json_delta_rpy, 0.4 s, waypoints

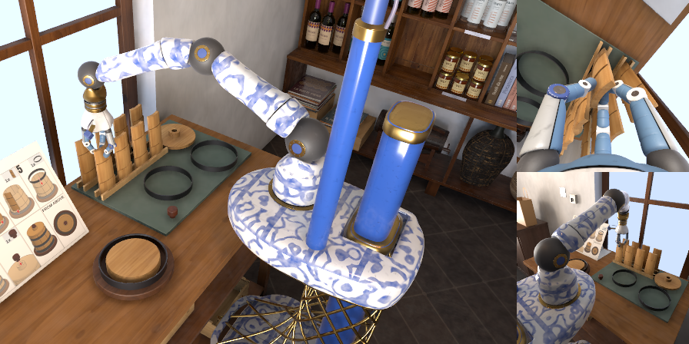R 658 114 168, 0 0 -100, 100 -3 0, 8, tips 0 -19 147, 7 5 147, -7 5 147. Base. Camera -247 978 1049, 32 -73 -61, -88 -47 10

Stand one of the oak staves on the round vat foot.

{"arm": {"position": {"x": -4.4, "y": 0.6, "z": 41.5}, "rotation": {"roll": 0.0, "pitch": 0.0, "yaw": -1.5}, "grip": 0.29, "thumb": {"thumb_x": 0.0, "thumb_y": 37.1, "thumb_z": -25.4}, "index": {"index_x": -38.7, "index_y": -22.7, "index_z": -43.1}, "middle": {"middle_x": 38.1, "middle_y": -22.7, "middle_z": -42.5}}, "base": {"forward": -0.1, "left": 0.0, "turn_left": 0.0}}
